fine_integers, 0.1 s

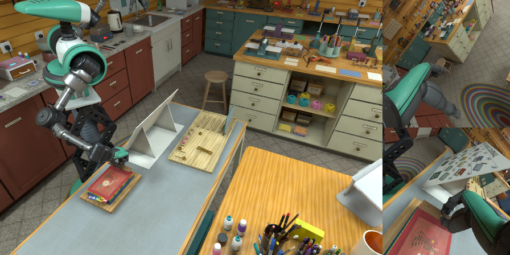R -2 -525 96, 5 4 -100, 86 50 7, 9, tips 16 35 123, 23 55 124, 6 62 126, -10 43 56, -22 42 51. L 506 228 584, 0 0 -100, -100 0 0, 96, tips 15 12 123, 21 -106 124, 4 -106 125, -13 -107 122, -28 -104 102. Base. Camera -196 -1410 977, 45 65 -61, 83 -56 1
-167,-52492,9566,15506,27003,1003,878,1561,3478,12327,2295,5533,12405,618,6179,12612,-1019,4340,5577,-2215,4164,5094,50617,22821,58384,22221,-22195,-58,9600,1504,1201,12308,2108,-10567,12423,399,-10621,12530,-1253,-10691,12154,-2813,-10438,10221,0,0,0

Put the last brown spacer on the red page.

-75,-52535,9323,15384,27062,1142,17,1639,4236,12075,2296,5527,12406,586,5443,12308,-1029,4362,5544,-2154,4178,5168,50619,22769,58393,22218,-22196,-69,9600,1503,1201,12308,2108,-10567,12423,399,-10620,12530,-1253,-10691,12154,-2813,-10438,10221,-2,2,2
